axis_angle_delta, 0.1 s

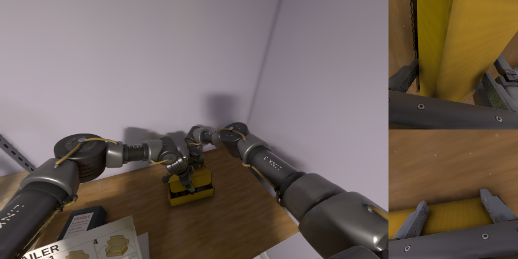R 646 -153 870, 0 7 -100, 0 -100 -7, 90. L 544 -108 947, 19 -31 -93, 98 1 20, 103. Base. Camera 140 -23 1547, 79 -22 -57, -26 -97 0

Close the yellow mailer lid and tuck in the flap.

right position: -0.1 0.0 0.0; rotation: -0.15 0.02 0.99 0.4; gripper: 9.0
left position: 0.2 0.0 0.0; rotation: 0.58 -0.82 -0.03 0.6; gripper: 9.2
base: 0.0 0.0 0.0
